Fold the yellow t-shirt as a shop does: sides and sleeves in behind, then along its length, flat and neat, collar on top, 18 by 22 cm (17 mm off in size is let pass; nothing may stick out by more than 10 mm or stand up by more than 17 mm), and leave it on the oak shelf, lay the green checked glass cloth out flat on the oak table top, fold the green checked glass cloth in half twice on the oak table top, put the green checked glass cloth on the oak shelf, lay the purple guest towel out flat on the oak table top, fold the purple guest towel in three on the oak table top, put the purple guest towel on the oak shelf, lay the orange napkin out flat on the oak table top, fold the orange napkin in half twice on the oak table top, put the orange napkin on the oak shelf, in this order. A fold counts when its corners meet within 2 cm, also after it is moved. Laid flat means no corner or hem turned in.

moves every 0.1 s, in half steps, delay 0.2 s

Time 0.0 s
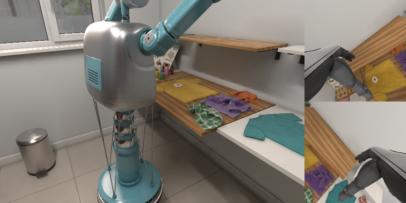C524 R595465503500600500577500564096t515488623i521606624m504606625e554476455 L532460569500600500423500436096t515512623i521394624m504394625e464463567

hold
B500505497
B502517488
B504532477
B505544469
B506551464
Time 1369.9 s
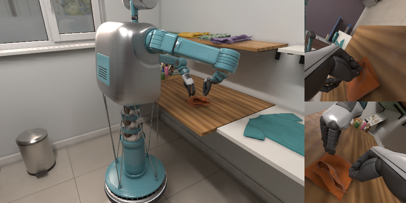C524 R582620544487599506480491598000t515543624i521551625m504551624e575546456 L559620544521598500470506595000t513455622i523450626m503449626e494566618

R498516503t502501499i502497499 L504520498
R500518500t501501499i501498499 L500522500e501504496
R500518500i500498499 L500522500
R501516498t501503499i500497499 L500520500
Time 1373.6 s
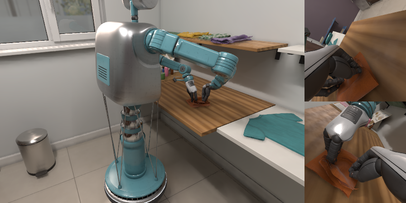C524 R581629542487599504479493598000t514542624i522551626m504550625e575551457 L562632542519598501476504597000t512450621i521456623m506446627e496570609

R504502488
R502500487
R503500485i499497499
R505500486t502517494i498489495m501495497
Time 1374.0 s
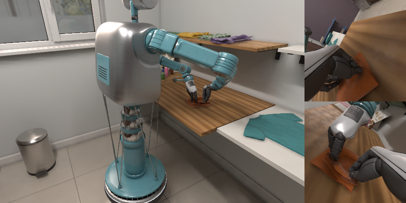C524 R582630539487599504479493598000t514542624i522551626m504550625e574551455 L562632542519598501476504597000t512450621i521456623m506446627e496570609

R504502488t504530486i497480490m501491495
R502502487t506536480i497475486m501488493
R502500487m501489493
R505500486
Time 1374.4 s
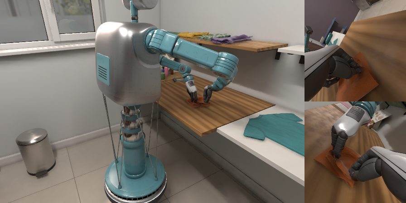C524 R582630536487599504479493598000t514545623i522550625m504549625e573550453 L562632542519598501476504597000t512450621i521456623m506446627e496570609

R504502488
R502502487
R502500487
R505500486
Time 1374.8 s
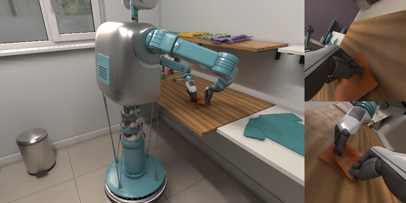C524 R583630533487599504479493598000t513548622i521550625m503549624e572550451 L562632542519598501476504597000t512450621i521456623m506446627e496570609

R505500486
R502502487
R502502487
R502502487
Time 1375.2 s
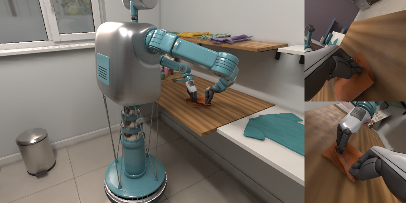C524 R584630530487599505479493598000t513548622i521550625m503549624e571550449 L562632542519598501476504597000t512450621i521456623m506446627e496570609

R504500488
R505494489
R507488490500500497500
R507484493501500496500
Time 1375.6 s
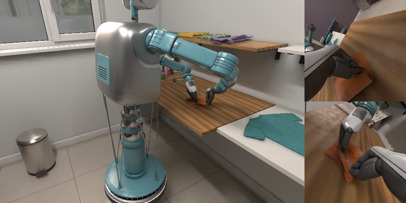C524 R584630527487599504479493598000t513548622i521550625m503549624e570549447 L562632542519598501476504597000t512450621i521456623m506446627e496570609

R509480494501500496500
R509480494501500496500e500482493
R506482495501500496500
R505488496
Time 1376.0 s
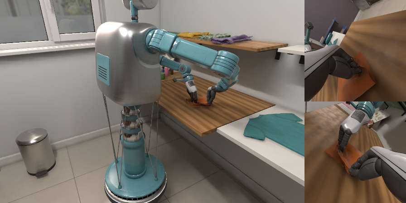C524 R586627526489599505479493598000t513548622i521550625m503549624e570547445 L562632542519598501476504597000t512450621i521456623m506446627e496570609

R504492498501500498500
Rt505519491i498484493m501494497
Rt503513494i499489495m501496498
Rt502507496i500493497m500498499
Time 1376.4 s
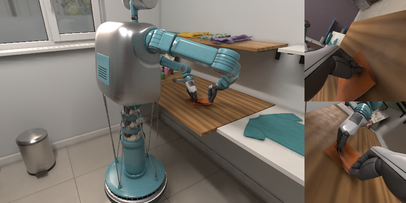C524 R587624525492600505479493598000t513548622i521550625m503549624e570545444 L562632542519598501476504597000t512450621i521456623m506446627e496570609

Rt501501498i500496499m501500500
Rt500498499i499500500m500501500
Rt500499500m500501501
hold
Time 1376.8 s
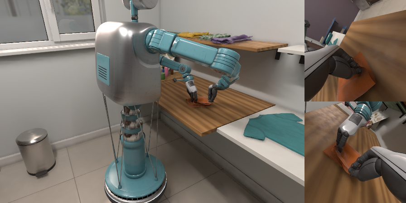C524 R587624525492600505479493598000t514546622i523551626m503550625e569545444 L562632542519598501476504597000t512450621i521456623m506446627e496570609

hold
Rt501502499
Ri501501501
Rt501502499
Rm500499499
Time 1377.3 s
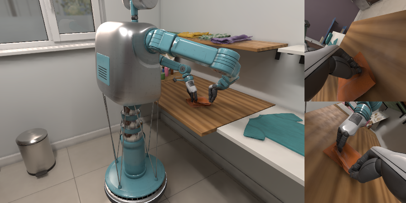C524 R587624525492600505479493598000t513542623i522549625m503551626e570545444 L562632542519598501476504597000t512450621i521456623m506446627e496570609

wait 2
Rm501499500
hold
Ri499499500
Rt500502500m500498499
Rm500498499
hold
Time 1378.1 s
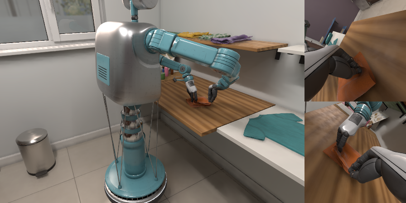C524 R587624525492600505479493598000t513543622i523551626m504551626e570545444 L562632542519598501476504597000t512450621i521456623m506446627e496570609

Ri500498499
hold
hold
hold
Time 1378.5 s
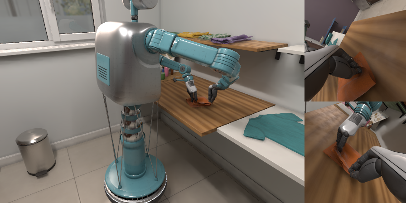C524 R587624525492600505479493598000t513543623i523550626m504550626e570545444 L562632542519598501476504597000t512450621i521456623m506446627e496570609

hold
Rt500502499i499498500
hold
hold
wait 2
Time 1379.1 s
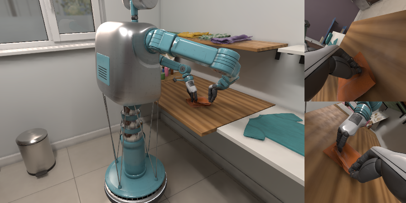C524 R587624525492600505479493598000t513543623i522551626m504550626e570545444 L562632542519598501476504597000t512450621i521456623m506446627e496570609

hold
hold
Rt500503500
hold
hold
hold
Rt500502499
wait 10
Ri499497499
hold
hold
hold
hold
Ri500498499
hold
hold
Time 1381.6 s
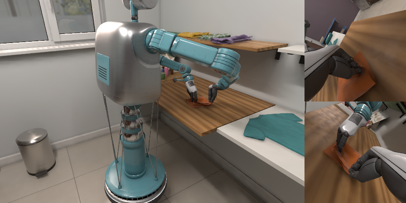C524 R587624525492600505479493598000t513543623i522550626m504550626e570545444 L562632542519598501476504597000t512450621i521456623m506446627e496570609

hold
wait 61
R498500503
R496500509
R490500518502500501500i499497499
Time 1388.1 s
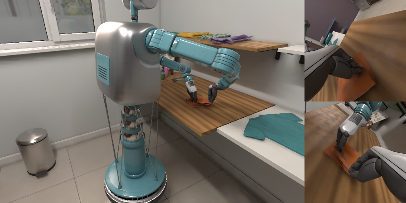C524 R587624525492600505479493598000t513543623i522551625m504550626e570545444 L562632542519598501476504597000t512450621i521456623m506446627e496570609

R486500524503500502500
R482500529503500502500
R483500532503500502500
R485502529
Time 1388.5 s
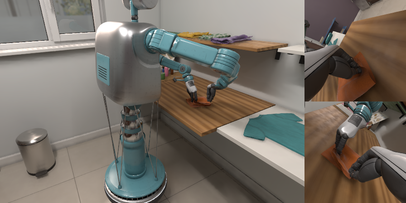C524 R585624528491599507479492597000t513543623i522550626m504550626e570545445 L562632542519598501476504597000t512450621i521456623m506446627e496570609

R488506521502500501500
R491510513
R497516505
R500518500
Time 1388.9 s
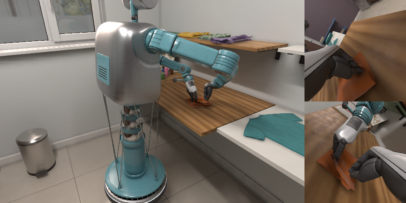C524 R582624534490599508479490597000t513543623i522550626m504550626e571547448 L562632542519598501476504597000t512450621i521456623m506446627e496570609

R500518500i500498499
R499516502
R502514501
R503514500i500498500
